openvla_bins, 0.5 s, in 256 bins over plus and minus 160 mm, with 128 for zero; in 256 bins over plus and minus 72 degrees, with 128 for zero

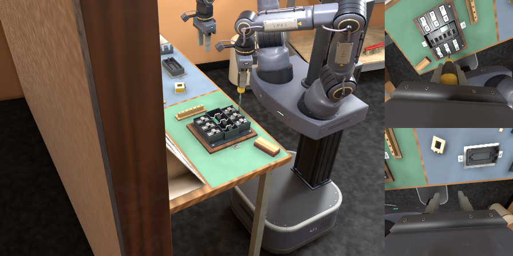R 49 -348 1795, 1 77 64, -48 -56 67, 45. L 177 -167 1522, 1 77 64, -1 -64 77, 29. Base. Camera 1915, 0 -77 -64

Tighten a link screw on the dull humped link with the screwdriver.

128 128 128 128 128 128 105 128 128 129 127 52 63 1 128 128 128
